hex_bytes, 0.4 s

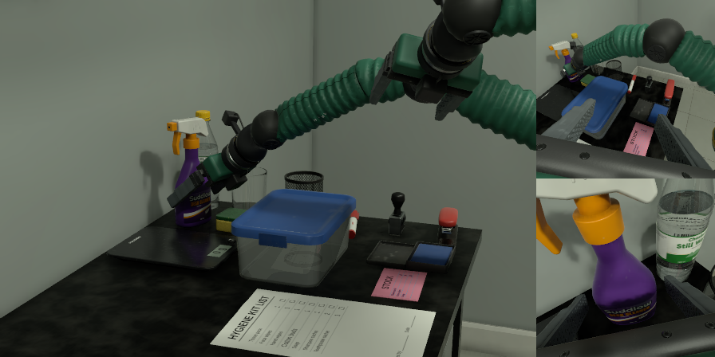R -151 479 1602, -59 62 51, 65 -1 76, 110. L 203 208 1154, -12 55 83, 97 24 -2, 87. Base. Camera 545, 0 27 96, 100 0 0

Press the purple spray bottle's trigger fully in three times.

8008098807FE80680A000800800800800800800358800800800
